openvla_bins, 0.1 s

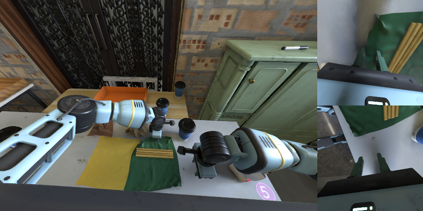R 164 270 460, 1 71 71, 1 -71 71, 40. L -7 199 664, 0 71 71, -6 71 -71, 31. Base. Head 3 45. Camera 629, 0 -71 -71

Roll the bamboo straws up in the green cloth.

128 128 128 128 128 128 92 128 130 129 128 128 128 72 128 128 128 128 128
